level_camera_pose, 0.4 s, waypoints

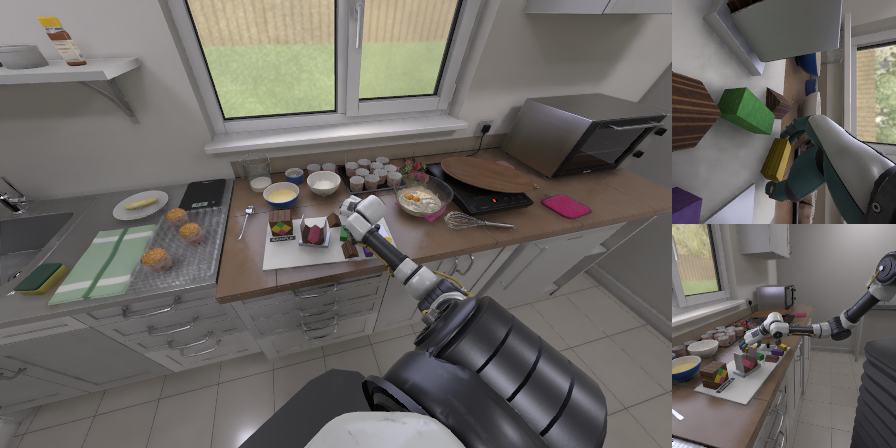R 80 583 657, 35 77 54, -84 0 54, 67, tips 15 5 124, 24 88 126, 6 87 125, -10 40 66, -21 39 59. Base. Head -40 43. Camera 1527, 0 69 72, 100 0 0
R520646414535577554416500554067t500500500i500500500m500500500r500500500l500500500 B500500500 E500500

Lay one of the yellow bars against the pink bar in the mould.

R520646414535576554416500554057t500506500i500496500m500495500
